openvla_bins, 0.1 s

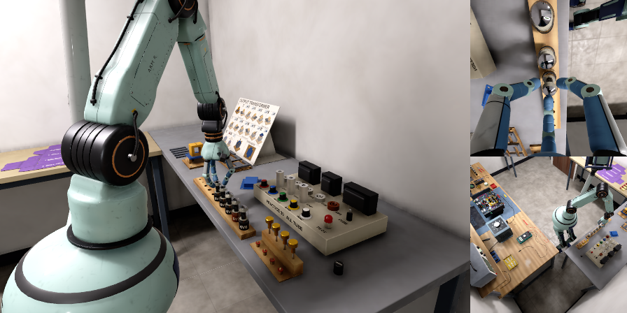R -61 86 976, 5 94 33, -98 -1 18, 30, tips 0 -24 147, 20 11 147, -20 11 147. Base. Camera 493, -5 -94 -33

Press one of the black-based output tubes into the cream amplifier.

128 131 129 128 128 128 20 128 129 128 127 127 128 129 127 128 128 128 128
